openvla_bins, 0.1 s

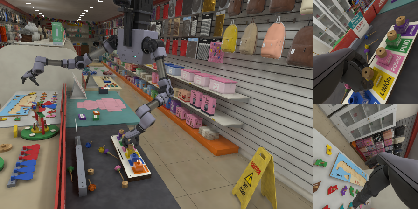R -1070 -180 1765, -21 61 76, -97 -22 -8, 96, tips 15 -12 123, 26 105 124, 5 106 125, -16 106 122, -40 102 103. L -165 268 1340, -6 96 28, 99 9 -8, 40, tips 15 -19 124, 23 -74 126, 5 -75 125, -11 -40 63, -27 -39 56. Base. Camera 745, 8 -96 -28

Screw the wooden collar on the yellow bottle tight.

128 128 128 128 128 128 255 128 128 128 128 128 128 128 128 128 128 128 128 128 128 128 128 128 128 131 88 116 103 128 128 128 128 129 128 128 128 128 128 128 128 128 128 129 128 128 128
